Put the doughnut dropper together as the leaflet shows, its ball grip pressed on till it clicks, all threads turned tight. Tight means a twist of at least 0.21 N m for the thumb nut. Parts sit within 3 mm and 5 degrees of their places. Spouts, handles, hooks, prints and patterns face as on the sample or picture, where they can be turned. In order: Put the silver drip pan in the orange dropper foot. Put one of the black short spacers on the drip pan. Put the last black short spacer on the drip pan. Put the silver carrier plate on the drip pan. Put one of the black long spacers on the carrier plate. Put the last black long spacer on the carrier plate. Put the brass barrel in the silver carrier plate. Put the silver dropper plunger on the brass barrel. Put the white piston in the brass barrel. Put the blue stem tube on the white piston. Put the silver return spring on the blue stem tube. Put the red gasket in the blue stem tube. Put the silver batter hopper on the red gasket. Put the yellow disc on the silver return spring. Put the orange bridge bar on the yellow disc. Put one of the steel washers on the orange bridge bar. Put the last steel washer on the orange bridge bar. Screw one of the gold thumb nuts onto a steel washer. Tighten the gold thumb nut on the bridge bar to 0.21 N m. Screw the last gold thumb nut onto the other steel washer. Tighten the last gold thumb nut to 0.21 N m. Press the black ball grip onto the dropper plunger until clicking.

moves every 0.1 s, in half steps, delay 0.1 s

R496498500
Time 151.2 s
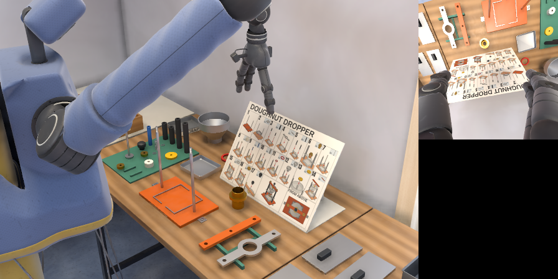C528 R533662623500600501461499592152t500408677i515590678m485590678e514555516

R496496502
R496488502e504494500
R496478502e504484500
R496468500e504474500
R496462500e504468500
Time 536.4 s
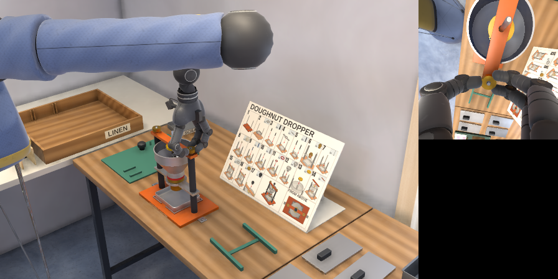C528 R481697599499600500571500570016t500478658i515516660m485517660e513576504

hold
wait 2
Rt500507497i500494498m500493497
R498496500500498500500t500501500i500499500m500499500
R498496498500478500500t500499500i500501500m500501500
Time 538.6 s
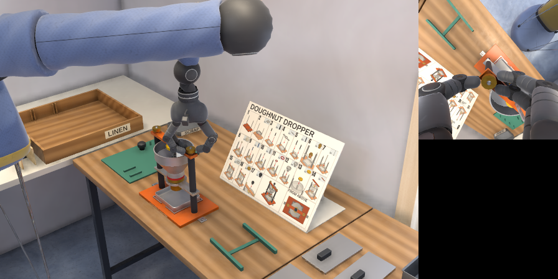C528 R481696599499600500401499516028t500474658i515525660m485524660e513570506

hold
hold
Rt500505500i500495500m500495500
hold
R496496500500502500500m500495500
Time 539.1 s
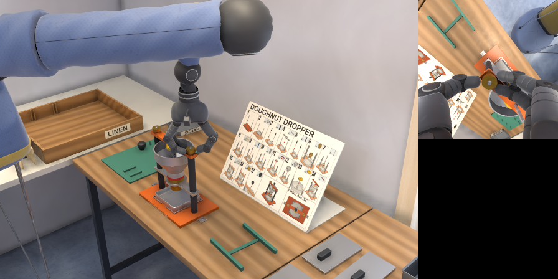C528 R482696599499600500401499514027t500475658i515524660m485524660e513570506

R496496500500506500500t500498500i500499500m500498500
R496498500500524500500t500503498i500497499m500497498
R496498500500546500500t500508495i500493497m500493496e500506492
R498498500500570498500t500513493i500490495m500490494
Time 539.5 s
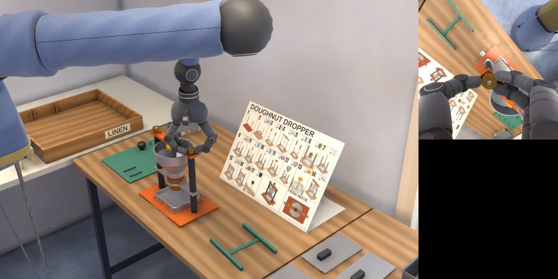C528 R481696599499600500402499521022t500476658i515521660m485520660e513571506

R496496500500588498500t500510495i500493497m500491496e500508494
R496496500500596500500t500510496i500493497
R496496502500600500500t500509496m500492497e500508494
R496496502498600500500i500495497m500491496
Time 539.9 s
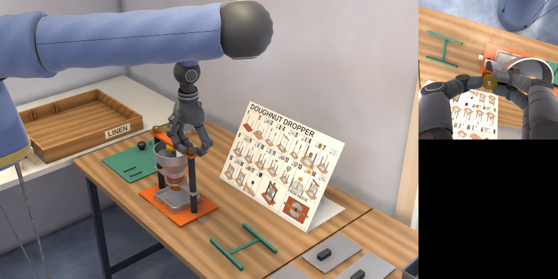C528 R481697598500600500431500573016t500479657i515517659m485519659e513572505

R498496504498596500500
R498496504500582500500e499512490
R502496504500564500500t500512494i500496498m500485494
R506496504500538500500
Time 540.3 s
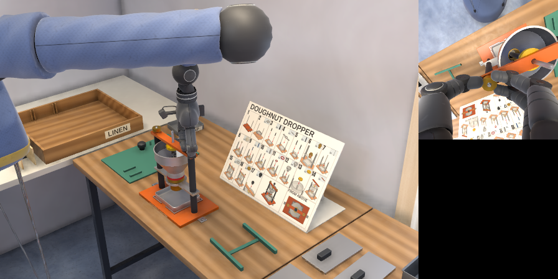C528 R480697598500600500491500600016t500479657i515513658m485522660e513574505

R506496502
Ri500496498m500485495
hold
R506496502500504502500
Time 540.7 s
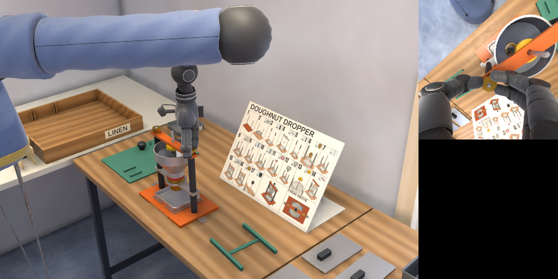C528 R480696599500600500506500600015t500479657i515512657m485522660e513574504

R506496502500522502500
R506496502498540500500e502500492
R508496502498548500500
R508496502500546500500
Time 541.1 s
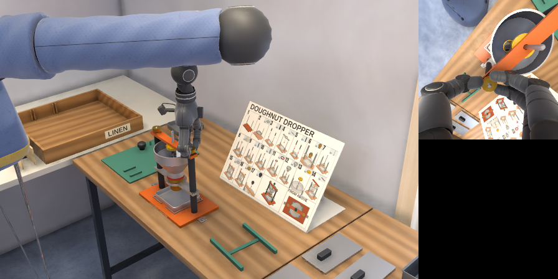C528 R480696599500600500524500597015t500479658i515511657m485522661e513575504

R508496502500530502500
R510496499500514502500
Rt500513494i500499499m500484494
hold
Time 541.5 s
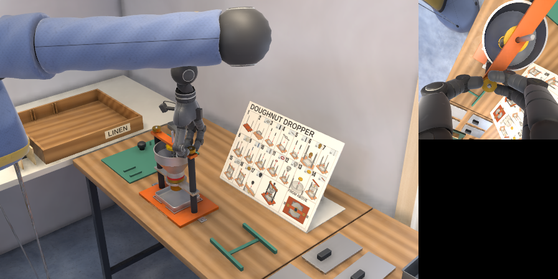C528 R480697599500600500541500591013t500480657i515509657m485522661e513576505

Rt500510496m500487496
Rt500503498m500495498
Rt500499500i500501500m500501500
Rt500498500i500503500m500502500
Rt500497500i500505500m500503500
Rt500496500i500506500m500504500
Rt500490500i500520502m500509499
Rt500493500i500524503m500506499
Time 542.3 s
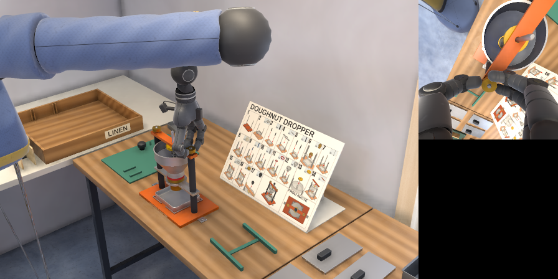C528 R480697599500600500541500591019t500476658i515509656m485525661e513576505

Rt500496500i500527504m500502499
Ri500522503
Ri500503502m500498500
Rt500501501i500495501
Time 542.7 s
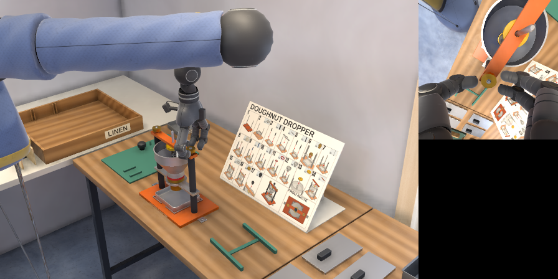C528 R482697598499600500541500591041t500469658i515535660m485530660e513575503

Ri500491500
hold
hold
hold
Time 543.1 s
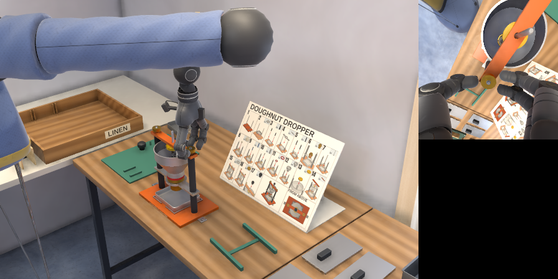C528 R481696599499600500541500591037t500470659i515529660m485529660e513575504

hold
hold
R496490500
R496480500e498488496
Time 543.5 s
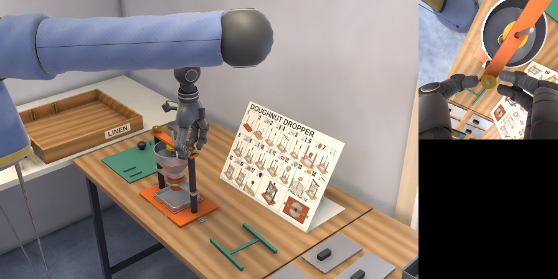C528 R481696599499600500541500591036t500470659i515529660m485529660e513575504

R496466502e498464496
R494454504e496448500
R489446515e495450514
R483446527e497460522
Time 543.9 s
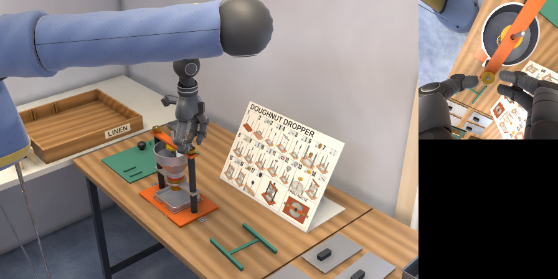C528 R481690599499600500541500591036t500470659i515529660m485529660e513568504

R480452533e496456534
R480462533e494452540
R483474525e495466528
R489484517
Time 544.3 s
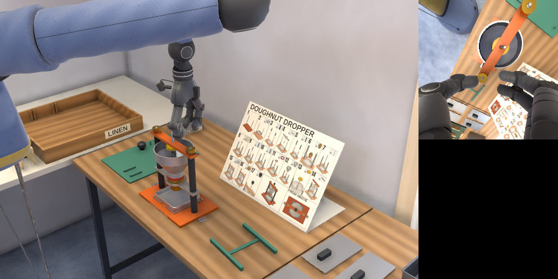C528 R478681605499600500541500591036t500470659i515529660m485529660e512558512

R494492506500500500500
hold
hold
hold
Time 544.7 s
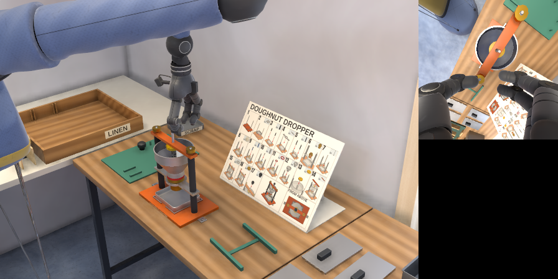C528 R477679607499600500541500591036t500470659i515529660m485529660e512555514

Rt500499500
Rt500493507i500507507m500507507
Rt500475517i500526517m500526517
Rt500452519i500548519m500548519
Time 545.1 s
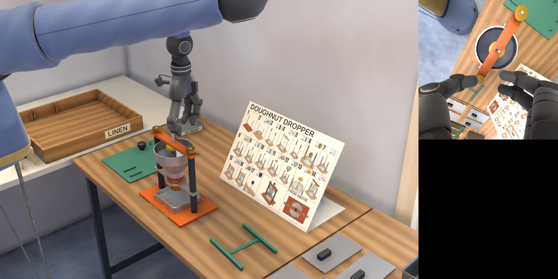C528 R477679608499600500541500591044t500466663i515532664m485533664e512555514

Rt500453512i500553510m500552510
Rt500463501
Rt500481497m500517498
hold
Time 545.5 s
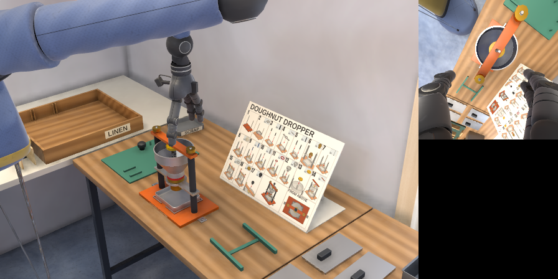C528 R477679608499600500541500591151t500414678i515587679m485587679e512555514

hold
R490500507500498500500t500505500i500496500m500496500
R481506517500494500500t500512500i500488500m500488500
R468514532500490500500t500512500
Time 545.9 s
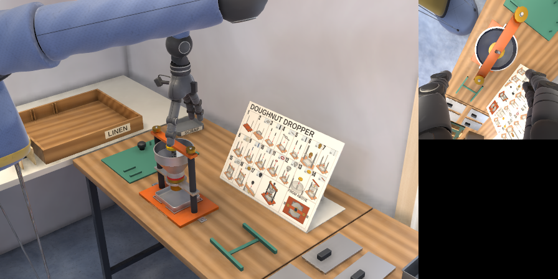C528 R476680608499600500540500592152t500412677i515587678m485588679e512556515

R454520546500486500500t500510499i500489499m500490499
R439528561500482498500t500507499i500489499m500490499e499514590
R430536572500478498500t500506500i500489500m500490500e495518606
R424538576500476500500t500506500i500488500m500489500e492520609
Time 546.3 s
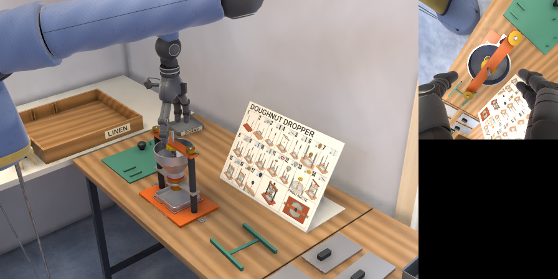C528 R466685619500600500529501596125t500425676i515571678m485573678e512558530

R424538576502476500500t500506500i500487500m500488500e485524607
R428536576502478500500t500507500i500488500m500489500e479528607
R428538574502478500500t500508500i500488500m500489500e477532601
R430542576502476500500t500508500i500488500m500488500e471534604
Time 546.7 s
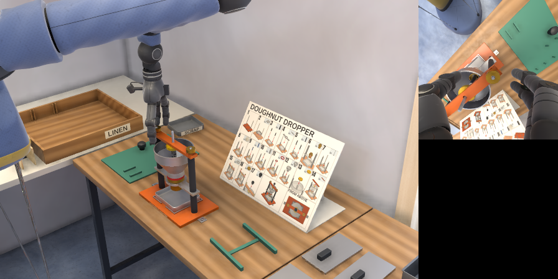C528 R451694636500600499512501599103t500432677i515557678m485560678e508562556

R432546578500474500500t500509500i500488500m500488500e469538600
R440546583502472500500t500509500i500488500m500488500e463538598
R446552585502470500500t500509500i500488500m500488500e461540592
R460550588502468500500t500509500i500495500m500489500e460536584
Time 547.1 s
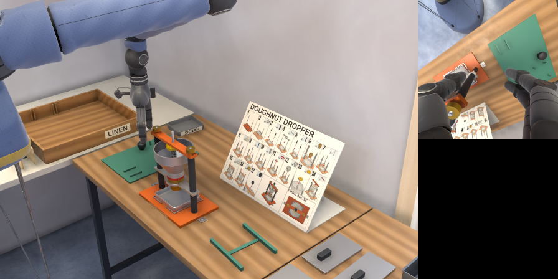C528 R438704654500600499492501600079t500443677i515543678m485546678e501569579

R471554590502466500500t500511500i500495500m500495500e458540578
R479552595502464500500t500512500m500496500e454536576
R481556595502462500500t500512500e454538572
R483552595502462500500t500503499i500496499m500495499e448536573
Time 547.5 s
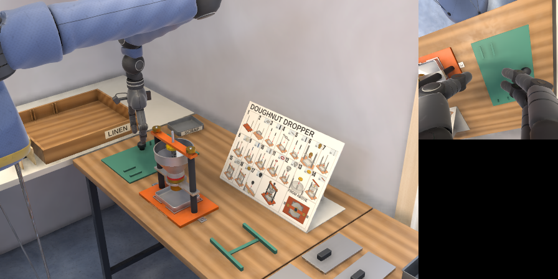C528 R432717673500600499467501594060t500456677i515537678m485538678e490577598

R483552595502464500500t500512498i500489498m500488498e446534573
R483554593502464500500t500503500i500498500m500498500
R485552593504464498500t500511498i500494499m500494499
R484548581504468498500t500497501i500506501m500506501
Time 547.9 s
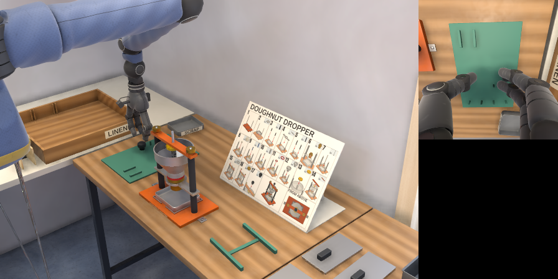C528 R429729694499600499443501582044t500464676i515531677m485531677e478583615

R489536567504474500500t500497501e449524551
R492524544502482500500e462516534
R495512526502488498500
R497504510
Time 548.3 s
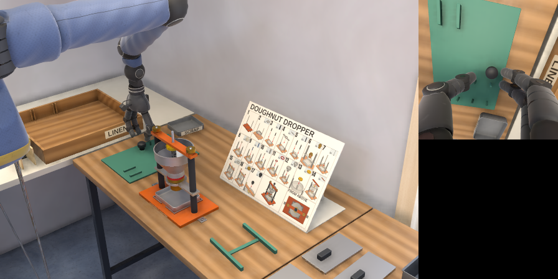C528 R427736706500600499429501571051t500463677i515536678m485536678e467589626

R498498504
R498498500
hold
hold
hold
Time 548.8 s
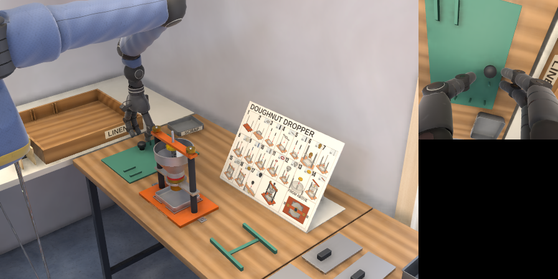C528 R427737707500600500428500570051t500462677i515536678m485536678e465589627

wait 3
R500498498
hold
R498498500
hold
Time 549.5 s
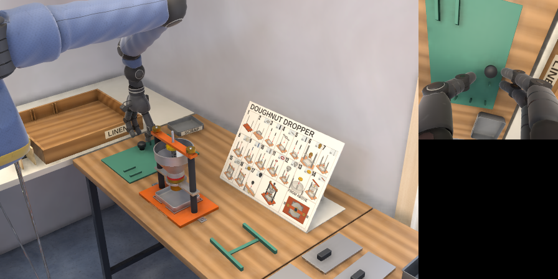C528 R428737707500600500428500570051t500462677i515536678m485536678e466589626

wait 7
R496506500t500501500m500499500
R494518502t500509498i500494499m500494499
R494534504t500503500i500497500m500497500
R494540504t500507498i500494499m500494499
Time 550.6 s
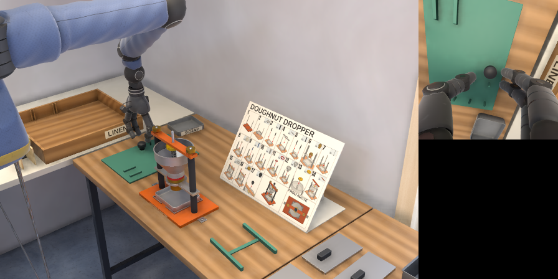C528 R427739707500600500428500570049t500464676i515535678m485535678e465591627

R496536500t500516496i500487498m500487497
R498522500t500503500i500498500m500498500
R498510498t500495502i500503501m500503501
Rt500489503i500507502m500507502
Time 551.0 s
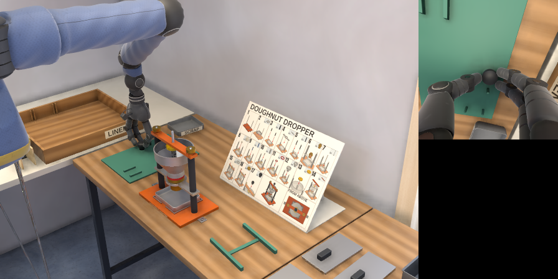C528 R427746708500600500428500570027t500476674i515526676m485525676e463597628

Ri500504501
Rt500498500
Rt500504500i500496500m500496500
Rt500505500i500495500m500495500
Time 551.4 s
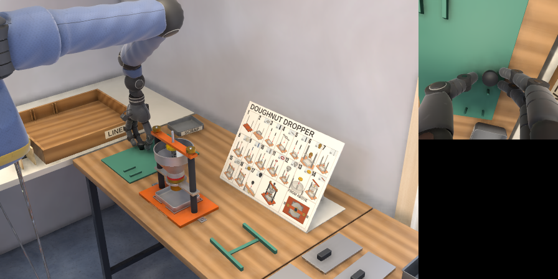C528 R427747708500600500428500570043t500466677i515532678m485532678e463597628

R496498502t500505500i500495500m500495500
Rt500505500i500495500m500495500
Rt500505500i500495500m500495500
Rt500505500i500495500m500495500
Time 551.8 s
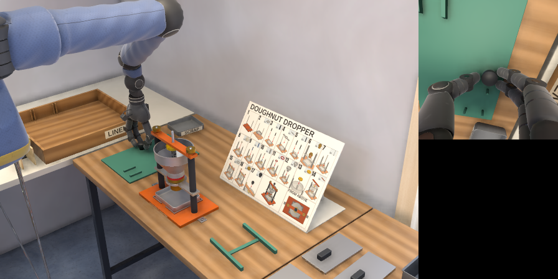C528 R427747708500600500428500570032t500472676i515527678m485527678e463597628

Rt500500501i500495500m500495500
R498496500t500506498i500495499m500495499
Rt500520492i500486495m500486495
R498488498t500533484i500477490m500477490e500492500
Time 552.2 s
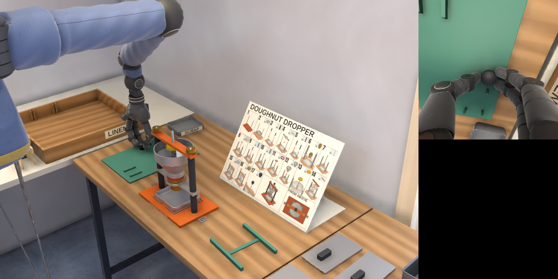C528 R427747708501600500428500570028t500473677i515523678m485523678e463597628

R498476498t500534483i500474489m500474489e502484500
R502458492t500534484i500473489m500473489e512474493
R507442482t500533484e523460483
R520430463e540448466
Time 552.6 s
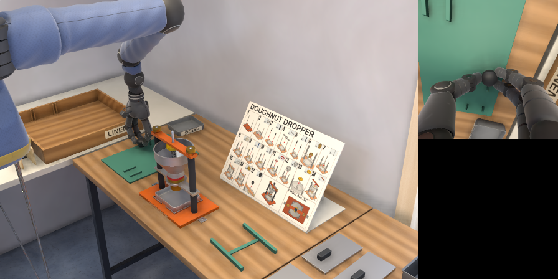C528 R427742708501600500428500570023t500477676i515523678m485522678e464593627

R531428444
R540430430
R542436424e559446437
R542438424e555446435
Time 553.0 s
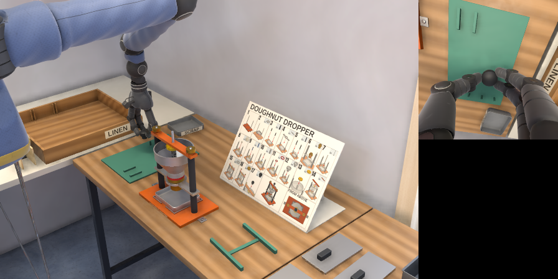C528 R433727697501600501428500570023t500477676i515523678m485522678e475581617

R542438424e553448431
R542440424e550454429
R544440424e548452425
R544440424e546452422
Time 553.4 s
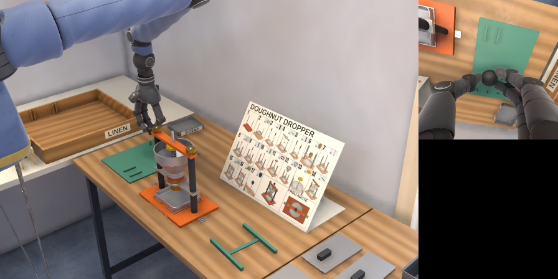C528 R442715680501600501428500570023t500477676i515523678m485522678e487569602

R544440422e542456420
R544440422e540458416
R542442424e536456414
R542442424e532456412
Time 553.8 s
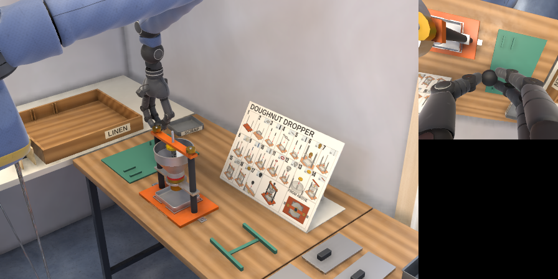C528 R452702663500600501428500570023t500477676i515523678m485522678e497558584

R542442422e529458408
R542442420e527462404
R542444418e523464403
R540450416e521468399
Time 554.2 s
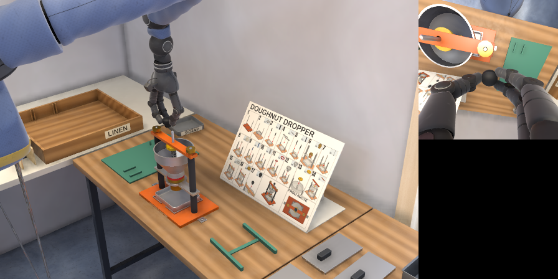C528 R462690647500600501428500570023t500477676i515523678m485522678e503549563

R536454418e517474401
R528462428e512480415
R523470441e508486429
R514480457e505494450
